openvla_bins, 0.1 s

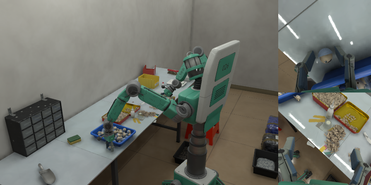R 187 68 2395, -71 67 24, -6 -39 92, 116. L -223 431 1991, 2 92 39, -65 -28 70, 50. Base. Camera 1346, -1 -92 -39

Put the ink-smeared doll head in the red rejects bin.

128 128 128 128 128 128 255 128 128 128 128 128 128 56 128 128 128
